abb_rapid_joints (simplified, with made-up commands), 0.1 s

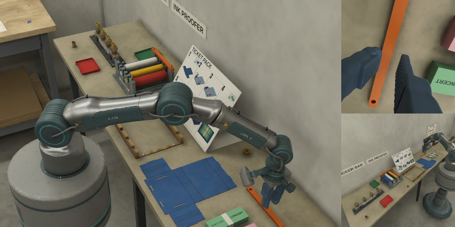R joints 33 68 53 -3 63 -122, 629 -404 57, -8 0 -100, -100 0 8, 24. Torso joints 275. Base. Camera -158 -1248 1324, 35 71 -61, 90 -45 -1
MoveAbsJ [33.3,68.1,52.6,-2.6,62.9,-122.1], v10, fine, tool0;
g_MoveTo 23.9;
Set_torso [274.5];
Set_base [0.0,0.0,0.0];

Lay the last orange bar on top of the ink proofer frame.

MoveAbsJ [33.2,68.5,52.0,-2.5,62.9,-122.1], v40, fine, tool0;
Set_base [0.0,-0.1,0.0];
